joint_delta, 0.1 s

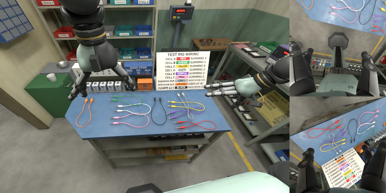R joints 60 101 -46 119 -76 25 47, 410 -436 1119, 27 35 -90, 30 86 42, 126, tips 0 -76 145, 23 103 129, 0 74 147, -23 103 129. L joints 149 18 -110 110 -70 52 -89, 409 44 1272, 0 0 -100, 0 -100 0, 126, tips 0 76 145, 23 -100 131, 0 -74 147, -23 -101 131. Torso joints 788. Base. Camera 132 -18 1515, 68 -13 -72, -19 -98 0

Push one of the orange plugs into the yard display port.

R580442400501497459489500t500500500i500499500r500499500 Lt500500500i500497497r500497497
